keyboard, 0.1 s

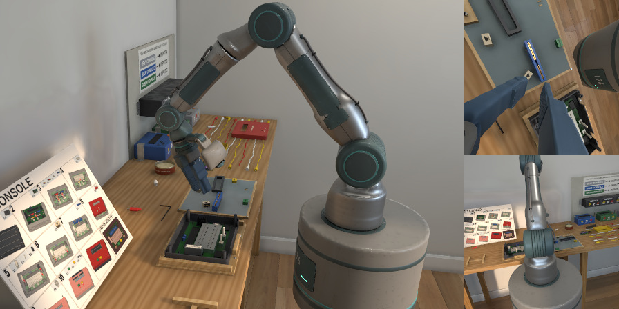R -59 583 1269, 40 92 4, 63 -24 -73, 27. Base. Camera 660, 1 35 94, 100 -4 0

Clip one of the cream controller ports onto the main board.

> a1 w8 i1 e3 l2
